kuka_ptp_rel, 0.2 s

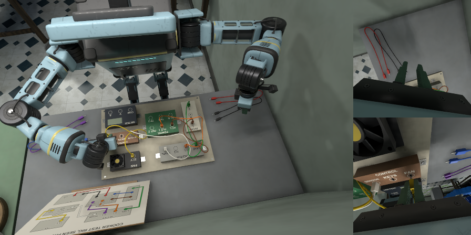R joints 114 38 -99 98 -62 99 59, 394 -190 76, -62 0 -79, 0 -100 0, 11. L joints 147 80 -104 124 87 -103 -78, 410 432 216, 12 23 -96, 87 -49 -1, 25. Torso joints 393. Base. Camera 718 82 932, -40 7 -91, 16 99 0

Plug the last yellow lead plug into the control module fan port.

R: PTP_REL {A1 -0.42, A2 -0.04, A3 -0.15, A4 -0.15, A5 -0.40, A6 -0.30, A7 -0.22}
R: GRIP(0.4)
